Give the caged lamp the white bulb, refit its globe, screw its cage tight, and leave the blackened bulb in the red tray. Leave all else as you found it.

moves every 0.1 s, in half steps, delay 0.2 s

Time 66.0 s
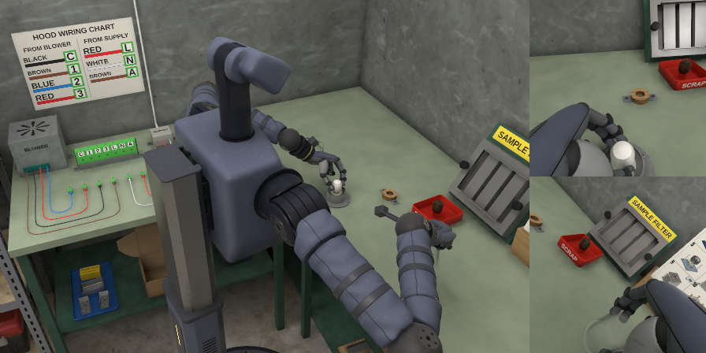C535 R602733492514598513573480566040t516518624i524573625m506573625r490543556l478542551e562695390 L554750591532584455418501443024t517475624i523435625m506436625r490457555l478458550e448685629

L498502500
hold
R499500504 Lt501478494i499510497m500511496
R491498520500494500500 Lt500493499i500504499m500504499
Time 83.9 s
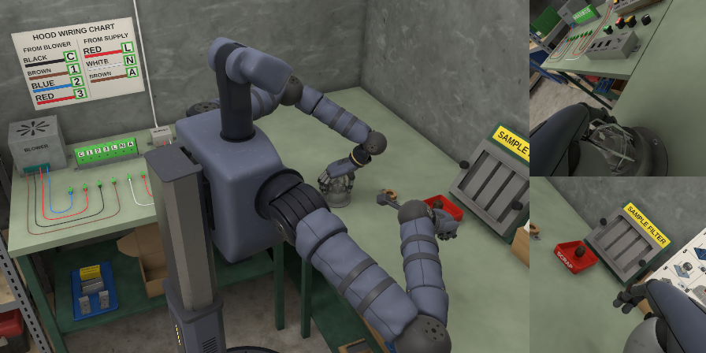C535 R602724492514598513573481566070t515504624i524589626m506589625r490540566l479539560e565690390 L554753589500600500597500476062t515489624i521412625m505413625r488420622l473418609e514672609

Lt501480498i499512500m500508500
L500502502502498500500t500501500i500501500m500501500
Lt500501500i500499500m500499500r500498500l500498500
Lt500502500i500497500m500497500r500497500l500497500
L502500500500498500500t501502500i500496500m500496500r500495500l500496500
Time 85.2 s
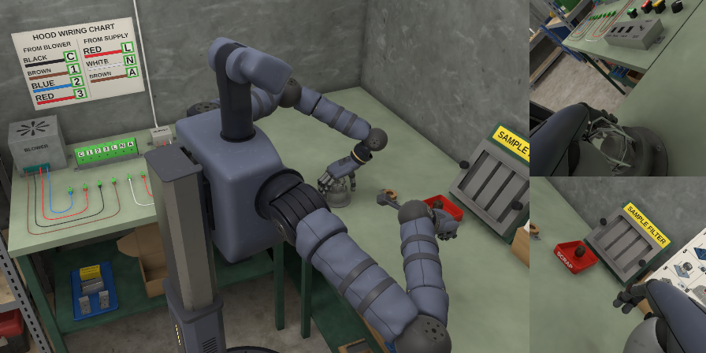C535 R602724492514598513573481566070t515504624i524589626m506589625r490540566l479539560e565690390 L554753589500600500600500508088t515503624i520396625m504404626r488404622l473403606e513675609

L497500503500392500500i500507500
L498500501500392500500i500505500e432504546
L498500500500392500500i500503499
L500498500500392500500i500502500e413496545
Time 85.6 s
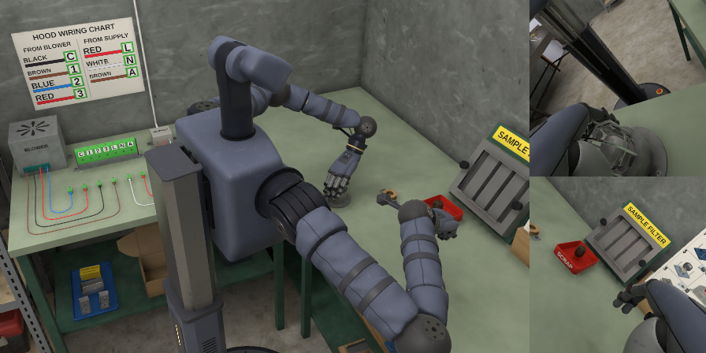C535 R602724492514598513573481566070t515504624i524589626m506589625r490540566l479539560e565690390 L554753590500600500565500576084t515503624i521403625m504404626r488404622l473403606e504677616

L498500501500392500500i500499500
L496500501500392498500i500499500e407486536
L496500499500394498500
L497498497500404498500e434470519
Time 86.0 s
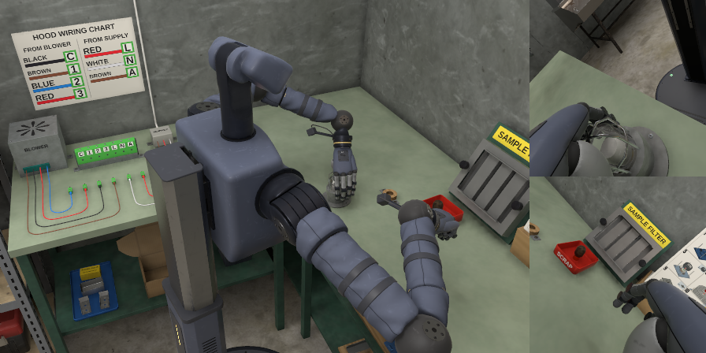C535 R602724492514598513573481566070t515504624i524589626m506589625r490540566l479539560e565690390 L554754590499600500490500599084t515503624i521404625m504404626r488404622l473403606e487677625

L499500498500416500500
Re500502500 L500500498500426500500e482446506
L500500498500440498500
L499498498500454498500
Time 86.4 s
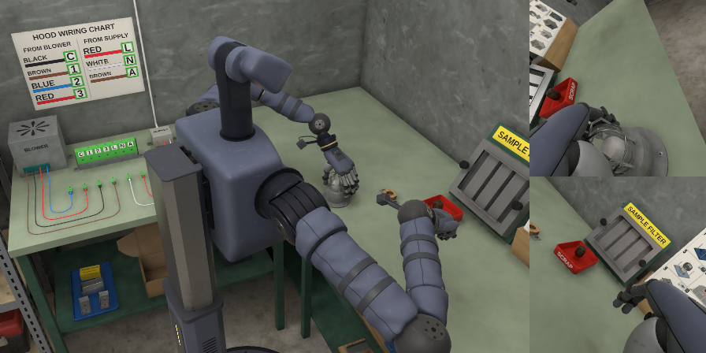C535 R602724492514598513573481566070t515504624i524589626m506589625r490540566l479539560e565690390 L554754590499600500429499571084t515503624i521404625m504404626r488404622l473403606e472671630

L497498497500458500500e498480500
L499498498500458502500
L500500500500456500500
L500502500500446500500
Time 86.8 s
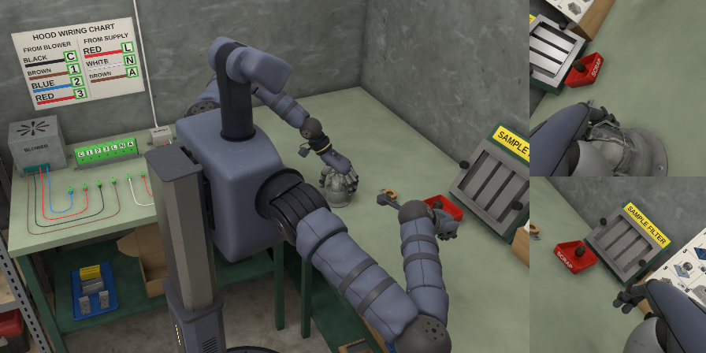C535 R602724492514598513573481566070t515504624i524589626m506589625r490540566l479539560e565690390 L553753590499600500409499542084t515503624i521404625m504404626r488404622l473403606e472661630

L500500502500434500500
L502498500500426498500
L504498501500414498500e525546491
L502500499500400500500
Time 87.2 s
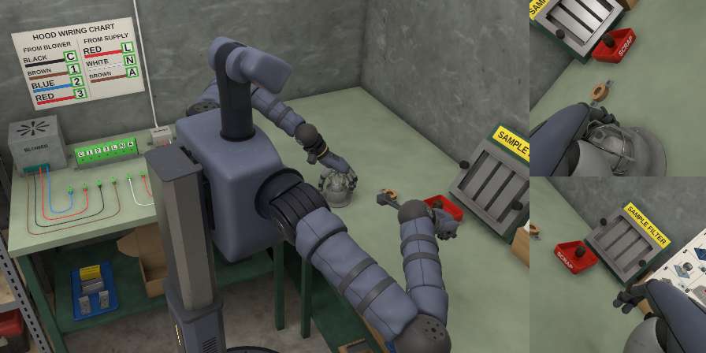C535 R602724492514598513573481566070t515504624i524589626m506589625r490540566l479539560e565690390 L553753590499600500400499500084t515503624i521404625m504404626r488404622l473403606e468671630

L502500499502392500500e577540479
L503500497502394500500
L502500499502404500500e584534466
L500502498501416502500
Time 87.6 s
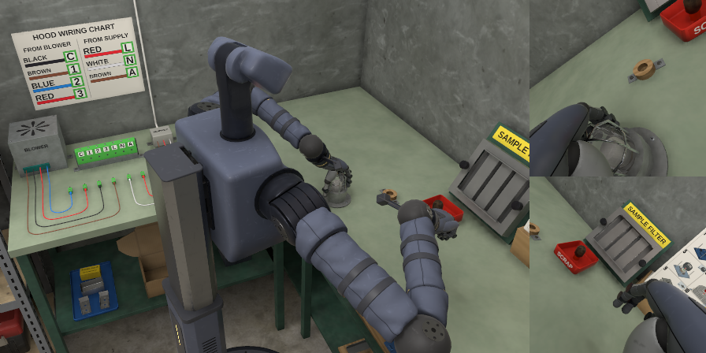C535 R602724492514598513573481566070t515504624i524589626m506589625r490540566l479539560e565690390 L554753590500600500425500433084t515503624i521404625m504404626r488404622l473403606e477680628

L500500498501436502500
L499500498500454502500
L498502500500476500500
L500502500
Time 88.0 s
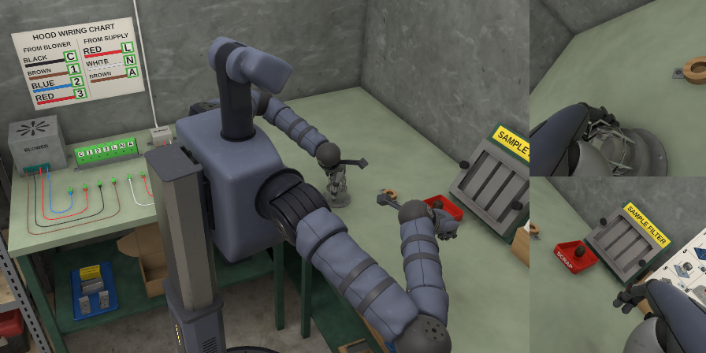C535 R602724492514598513573481566070t515504624i524589626m506589625r490540566l479539560e565690390 L554753589500600500472500404084t515503624i521404625m504404626r488404622l473403606e491687622

hold
hold
Lt500495500i500506500m500504500r500505500l500501500
L500500500500502502500
Lt500495500i500506500m500504500r500505500l500503501
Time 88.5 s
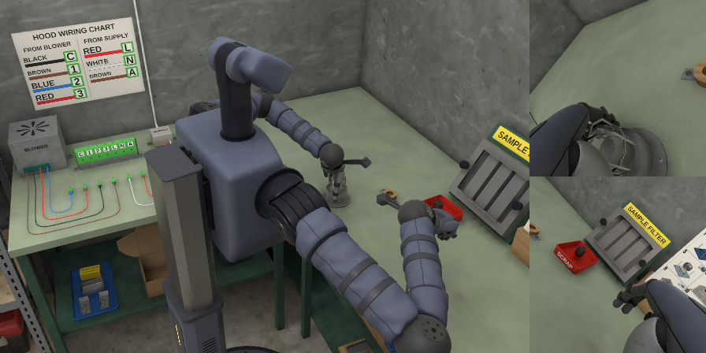C535 R602724492514598513573481566070t515504624i524589626m506589625r490540566l479539560e565690390 L554753589500600500479500402083t515502624i521405625m504404626r488404622l473403606e493689620

L500498500500502500500t500495500i500506500m500505500r500505500l500510503
Lt499495500i500506500r500505500l500513503
L500500500500502500500t499495500i500501500m500505500r500505500l500510502
L500500500500504500500t500496500m500505500r500505500l500506500
